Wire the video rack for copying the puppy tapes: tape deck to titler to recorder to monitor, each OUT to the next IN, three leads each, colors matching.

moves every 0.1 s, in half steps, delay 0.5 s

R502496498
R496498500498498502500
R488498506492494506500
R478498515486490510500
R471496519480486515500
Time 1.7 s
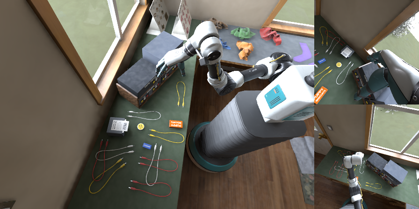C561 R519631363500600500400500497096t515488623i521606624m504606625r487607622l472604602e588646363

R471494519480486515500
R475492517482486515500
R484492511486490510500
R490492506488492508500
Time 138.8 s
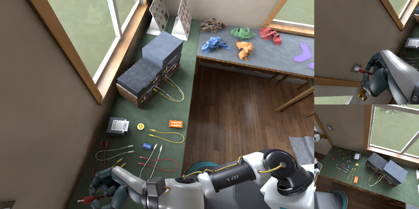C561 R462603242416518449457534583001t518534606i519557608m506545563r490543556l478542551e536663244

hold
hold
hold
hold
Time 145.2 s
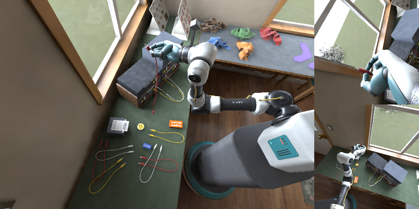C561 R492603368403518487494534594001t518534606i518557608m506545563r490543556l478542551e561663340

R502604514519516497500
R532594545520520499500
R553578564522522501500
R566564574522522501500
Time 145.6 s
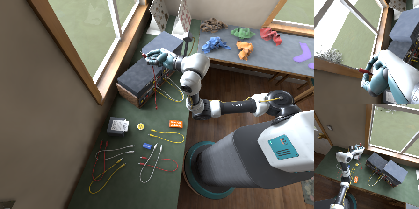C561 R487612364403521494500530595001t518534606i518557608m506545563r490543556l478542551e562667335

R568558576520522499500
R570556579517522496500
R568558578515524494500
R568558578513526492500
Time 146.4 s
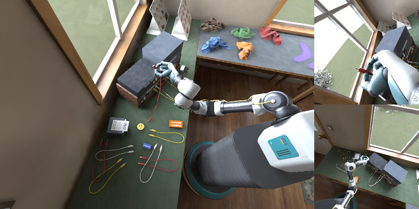C561 R501644384406522524526505596001t518534606i518557608m506545563r490543556l478542551e583696351

R560568573507528483500i501495497
R559572571507526481500t500506498i501494497
R557574569505524479500t500507497i501493497
R557578565501522476500i502493496
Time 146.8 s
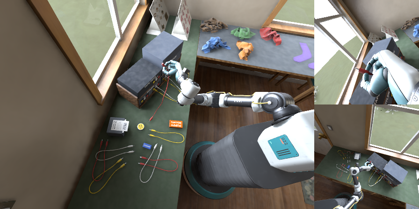C561 R513656400413526542542495590001t518534606i518557608m506545563r490543556l478542551e598699370

R556580561499520476500t502508496i502492495
R555586556498516473500t502509496
R551590554494514473500t501507496i500493496
R549594550490510474500t501508496i501492495
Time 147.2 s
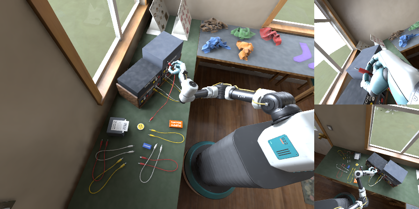C561 R525670415426533558557485581001t518535606i519556607m506545563r490543556l478542551e612696385

R548596545483510475500
R547600541479508477500
R543600538475508478500
R543602537470508482500
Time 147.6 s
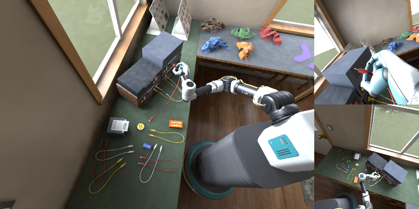C561 R536687427439544566563475574001t518535606i520556607m506545563r490543556l478542551e623689395

R542602534466508483500
R534598531462508484500
R524592532459506488500
R506578531458504496500
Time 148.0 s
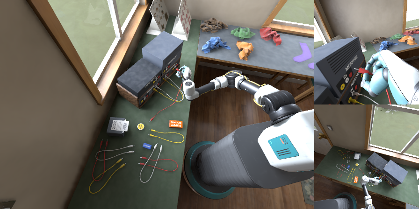C561 R546707436451560564563473573001t518535606i520556607m506545563r490543556l478542551e630683401

R487568533457500504500
R471556532458498510500
R465548531460498514500
R464540529461496519500
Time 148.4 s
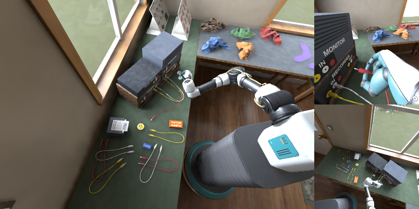C561 R553728443462577550564483575001t518535606i520556607m506545563r490543556l478542551e633678404

R464536527463496521500
R468530524471496520500
R475524517475496519500
R484516512484496514500
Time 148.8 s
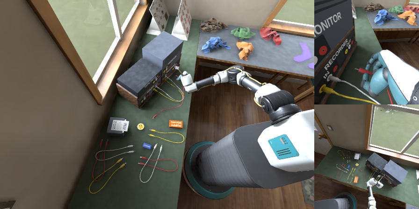C561 R551742448459587528565506576001t518535606i520556607m506545563r490543556l478542551e631676404

R491508509488498510500
R495502503t501507497i500493496
R500498500497500504500t501504499i500495498m500501499
R501496496t501503499i500496498m500501500
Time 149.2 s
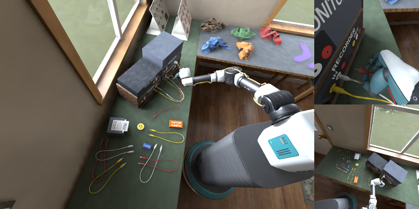C561 R543749453448585507561531573001t518535606i520556607m506545563r490543556l478542551e627678403

hold
Rm500500501
R502496498
hold
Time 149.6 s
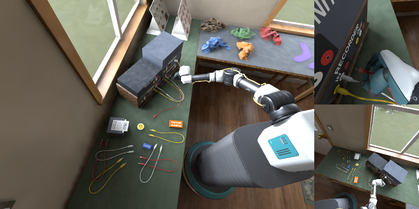C561 R541752455443582500557540571001t518535606i519556607m506545563r490543556l478542551e625679402

R495496505500496498500
R488496510500492498500
R484496514500490498500
R486498512500492498500
R488496510500494498500
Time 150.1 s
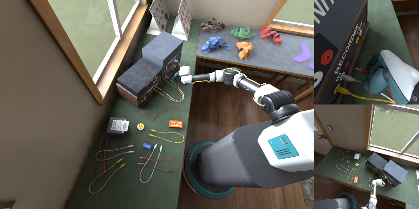C561 R541752454442581500557541571002t519534606i519556608m506545563r490543556l478542551e626679402

R491496507
R491496505
R492496503
hold
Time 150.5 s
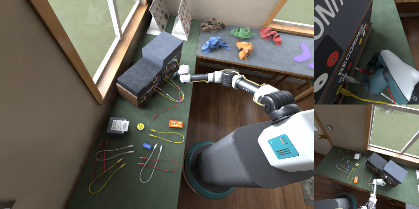C561 R539752456443582497555541573002t519534606i519556608m506545563r490543556l478542551e623681400

hold
R502494498
hold
hold
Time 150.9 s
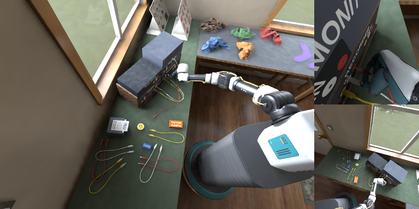C561 R537752459444583495553540575002t519534606i519556608m506545563r490543556l478542551e618683398

hold
hold
R500494498
hold
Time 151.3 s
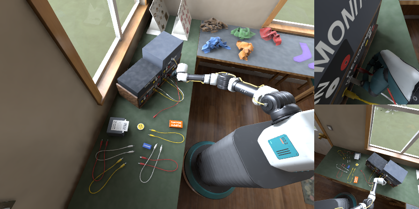C561 R536752459444583495553540575002t519534606i519556608m506545563r490543556l478542551e616684397

hold
Rt500505498
Rt500504498
hold
R498494498t500507497i501493496m500499501r500500501l500499501
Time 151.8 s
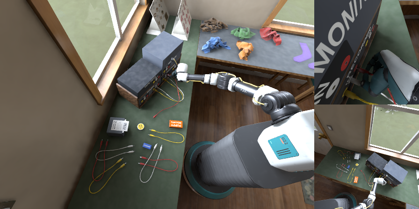C561 R536752459444583496553540575002t518534606i519556608m506545563r490543556l478542551e616684397

R496494499500502500500t501512494i502489493
R492492503t502514492i503486491
R489492505500502500500t503517490i504484489m500500499r500500499l501501499
R487490504500502498500t503519489i504482487m500501499
R490492503t503521487i505479485r500501499
R488492502500502500500t504524484i505477482
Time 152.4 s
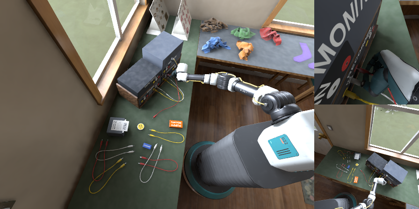C561 R536752459444583496553540575001t518535606i519556608m506545564r490543557l478541552e616684396

R485492504500502500500t505526482i506475480
R483490506500502500500
R481490505
R481490505
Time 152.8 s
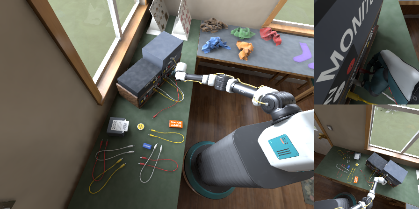C561 R534752460444583496555540573000t517536605i519557607m506545563r490542556l478542551e612685394

hold
hold
hold
R494490501502496502500
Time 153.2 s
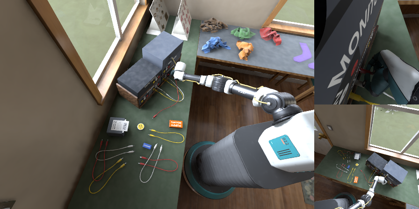C561 R534752461445583497557540572000t514537605i518557608m506545563r490543556l478542551e607685392

R498492502502494502500
R504492499502492502500
R507494497502494502500
R507494495502496502500
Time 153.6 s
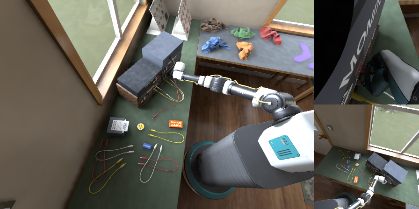C561 R533752461445584497557540572000t514537605i518557608m506545563r490543556l478542551e604685390

hold
hold
hold
hold
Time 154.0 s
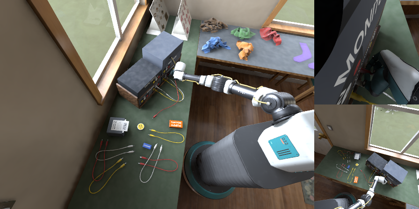C561 R533752461444583496554540574000t515537605i518557608m506545563r490543556l478542551e608685393

Rt504520487i505480485
Rt501507496i501492496
Rt500499500i500501500
Rt500497500i500503500
Rt500495500i499505500
Rt501491501i499508499m500499505r500498503l500498504
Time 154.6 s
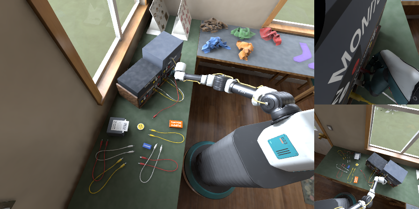C561 R533752461444583496553540574000t516537605i518557608m506545563r490543556l478542551e610685393

Rt501493501m500500506r500499503l500499503
Rt501498501i500503500m500500506r500498506l501498506
Rt501501500m500500506r500499503l500499503
Rm500499505l500500503
Rr500500502l500500502
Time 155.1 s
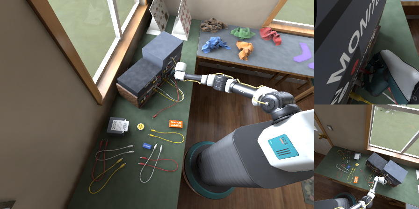C561 R533752461444583496553540574004t516533606i518560608m506545563r490543556l478542551e610685394

R505492497
R507490497m500500501r500500502
R512480500r500500502l501500501
R520470499r500500502
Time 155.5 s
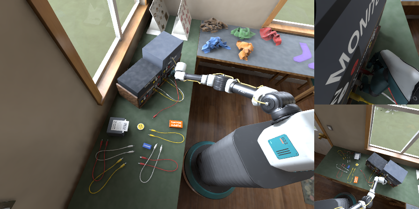C561 R533752461444583496553540574012t517528607i518566608m506545570r490541562l479540556e610685394

R530452488503496494500
R538442475504492484500r500499501
R530446462505484477500
R513458453506476473500
